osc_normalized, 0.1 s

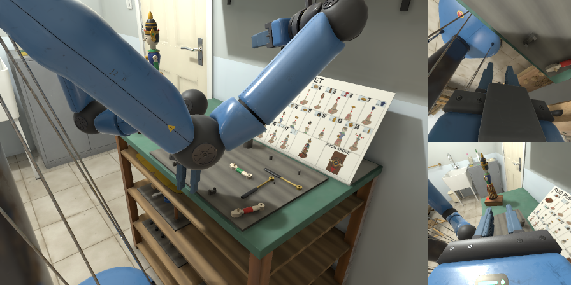R 542 -35 425, -12 95 -27, 99 13 1, 29. L 342 -37 59, -15 -16 -98, 72 -69 0, 29. Base. Camera 190 -667 520, 30 84 -45, 94 -34 0

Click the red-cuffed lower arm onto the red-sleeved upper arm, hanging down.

[0.000, 0.000, 0.000, 0.000, 0.000, 0.000, 0.38, 0.012, -0.001, -0.008, 0.028, -0.026, -0.115, 0.38, 0.000, 0.000, 0.000]
